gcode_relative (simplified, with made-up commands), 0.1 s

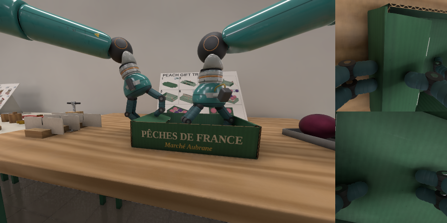R 496 -23 8, 0 2 -100, -34 94 2, 55, tips 0 -36 134, 12 36 136, -12 37 136. L 506 143 50, 2 -41 -91, 1 -91 41, 30, tips 0 24 128, 12 -23 131, -12 -23 131. Base. Camera 177 19 117, 97 21 -12, 21 -98 0

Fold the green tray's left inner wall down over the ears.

T1 G91 G1 X0.0 Y0.0 Z0.0 A0.0 B0.0 C0.0 S67.8
T2 G91 G1 X-0.3 Y0.0 Z-6.5 A3.8 B0.1 C0.0 S25.6
T2 M100 (index) 0.0 1.2 0.0
T2 M100 (middle) 0.0 1.3 0.0
